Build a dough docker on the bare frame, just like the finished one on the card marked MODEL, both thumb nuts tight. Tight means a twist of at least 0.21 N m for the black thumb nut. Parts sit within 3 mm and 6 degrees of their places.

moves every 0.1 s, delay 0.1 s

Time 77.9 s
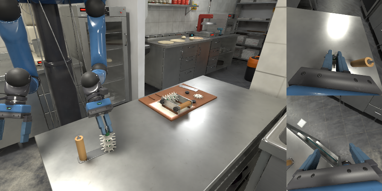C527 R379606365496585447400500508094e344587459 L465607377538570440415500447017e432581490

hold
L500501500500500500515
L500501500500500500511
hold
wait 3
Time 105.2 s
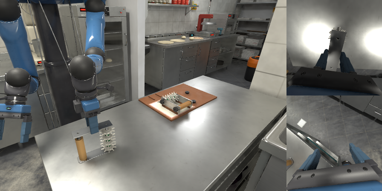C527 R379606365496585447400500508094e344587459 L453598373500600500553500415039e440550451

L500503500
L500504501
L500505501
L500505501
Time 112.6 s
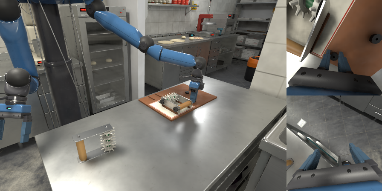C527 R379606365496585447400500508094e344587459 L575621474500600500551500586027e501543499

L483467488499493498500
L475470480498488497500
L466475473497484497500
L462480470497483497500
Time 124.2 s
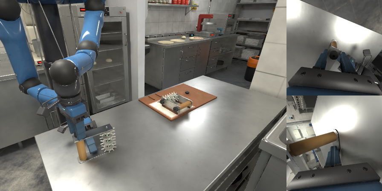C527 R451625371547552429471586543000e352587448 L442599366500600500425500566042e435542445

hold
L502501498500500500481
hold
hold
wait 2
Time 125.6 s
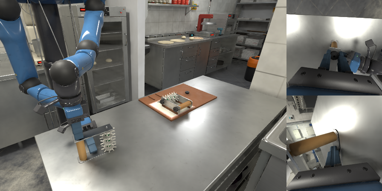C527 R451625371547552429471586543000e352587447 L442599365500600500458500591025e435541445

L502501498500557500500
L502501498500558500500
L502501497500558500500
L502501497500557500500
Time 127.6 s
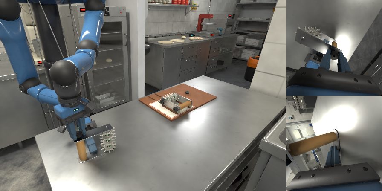C527 R451625371547552429471586543000e352587448 L442600365500600500429500430025e435541444

L501501498500540500500
L501501498500517500500
hold
hold
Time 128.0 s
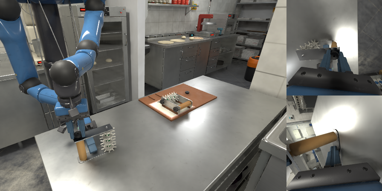C527 R451625371547552429471586543000e352587448 L442600365500600500404500470025e435541445

L501501498500499501515
L501501498500499501512
L502501498500500500500
hold
hold
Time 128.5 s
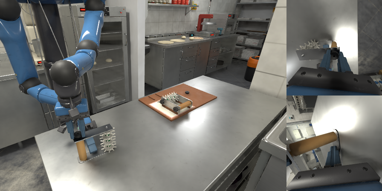C527 R451625371547552429471586543000e352587448 L442600365500600500405500470026e435541445

hold
hold
L501501499500483501500
L501501499500460501500
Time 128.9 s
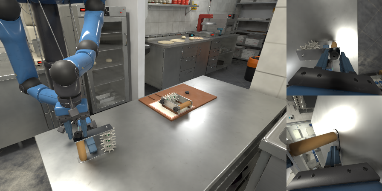C527 R451625371547552429471586543000e352587448 L442600365500600499406500467037e435541445

L502502498501448500500
L502502498501446500500
L501501498500445500500
L501501499500445500500
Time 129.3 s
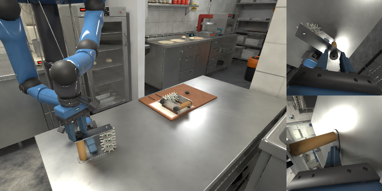C527 R451625371547552429471586543000e352587448 L442600365500600500457500410037e435540444

L501501499500445500500
L502502499500445500500
L502502499500445501500
L502501498500445501500
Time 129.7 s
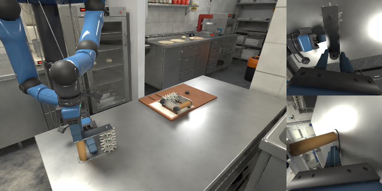C527 R451625371547552429471586543000e352587448 L442600365500600500539499408037e435541445

L501501498500445500500
L501501498500446500500
L501501499500446501500
L502501499500445501500
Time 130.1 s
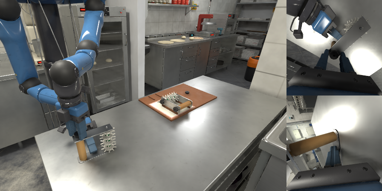C527 R451625371547552429471586543000e352587448 L442600365500600499595499468037e435541445

L502502499501445500500
L502502498501445500500
L501501498500445501500
L501501499500445501500
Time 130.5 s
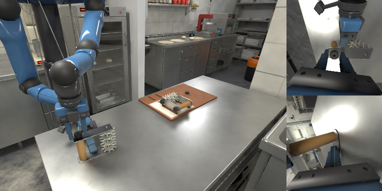C527 R451625371547552429471586543000e352587448 L442600365500600500587500550037e435540444

L502501499500445500500
L502501498500445500500
L501501498500445500500
L501501498500445500500
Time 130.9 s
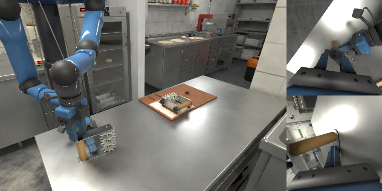C527 R451625371547552429471586543000e352587448 L442600365500600500520500598037e435541445

L501501499500445500500
L502501499500445501500
L502502498500445501500
L502502498500446500500
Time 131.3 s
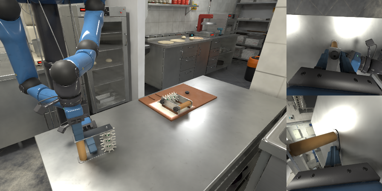C527 R451625371547552429471586543000e352587448 L442600365500600500440500580037e435541445

L501501498500462500500
L501501499500485500500
hold
hold
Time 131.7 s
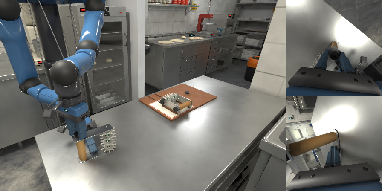C527 R451625371547552429471586543000e352587448 L442600365500600500411500546037e435541445

L501501498500500500485
hold
hold
hold
hold
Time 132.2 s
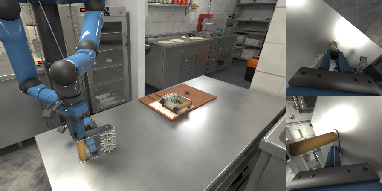C527 R451625371547552429471586543000e352587447 L442600365500600500411501546026e435541445

L502502498500517500500
L502502499500540500495
L502502499501552500500
L502502499501555500500
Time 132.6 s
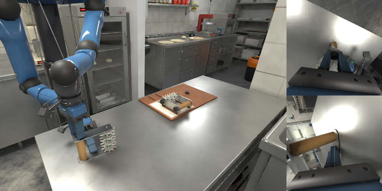C527 R451625371547552429471586543000e352587447 L442600365500600499422500562025e435541445

L502502499500555500500
L502502498500555500500
L502502498500555500500
L502502498500555500500
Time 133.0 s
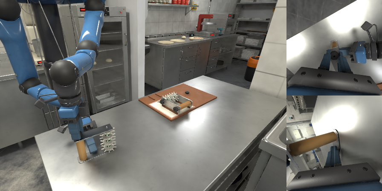C527 R451625371547552429471586543000e352587447 L442600366500600500504500600025e435541445

L502502498500555500500
L502502498500555500500
L502502497500555500500
L502502497500555500500
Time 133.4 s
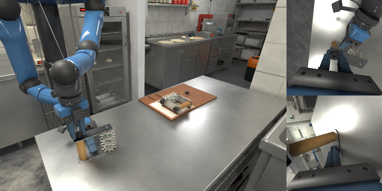C527 R451625371547552429471586543000e352587447 L442600366500600500578500563025e435541445

L502502497500555500500
L502502497500555500500
L501502497500555500500
L501502497500555500500
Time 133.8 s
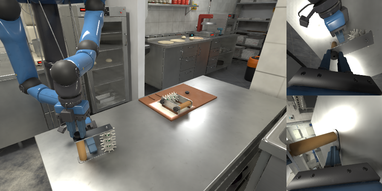C527 R451625371547552429471586543000e352587447 L442600366500600500599500483025e435541445

L501502497500555500500
L501502497500555500500
L501502497500555500500
L501502497500555500500
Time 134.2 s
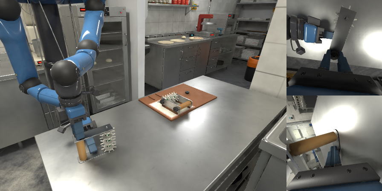C527 R451625371547552429471586543000e352587447 L442600366500600500553500415025e435541444

L500502498499555500500
L500502498499555500500
L500502498500555500500
L500502498500555500500
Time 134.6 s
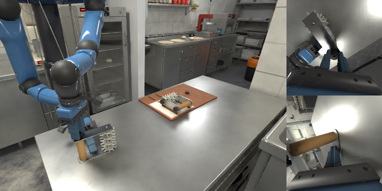C527 R451625371547552429471586543000e352587448 L442600366500600500472500404025e435541445

L500502498500556500500
L501502499500555500500
L501502499500538500500
L501502499500515500500
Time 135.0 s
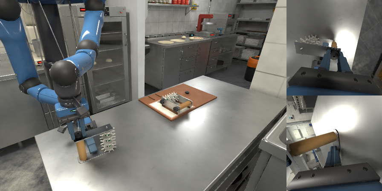C527 R451625371547552429471586543000e352587448 L442600365500600500409500458025e435541445

hold
hold
L501502499500500500515
L501502499500500500512
hold
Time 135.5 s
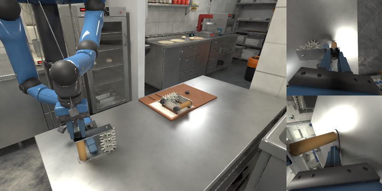C527 R451625371547552429471586543000e352587448 L442600365501600499404500470025e435541445

hold
hold
hold
L502501498501493501500
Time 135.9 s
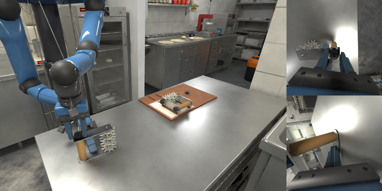C527 R451625371547552429471586543000e352587448 L442600366501600499405500470037e435542445

L502501498501471501500
L502500498500452500500
L502501498500446500500
L501501498500445500500
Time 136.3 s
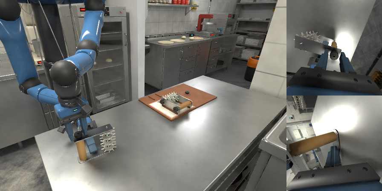C527 R451625371547552429471586543000e352587448 L442600365500600500431500428037e435541445

L502501498500444500500
L502502499500444500500
L502502499500444500500
L501501498500444501500
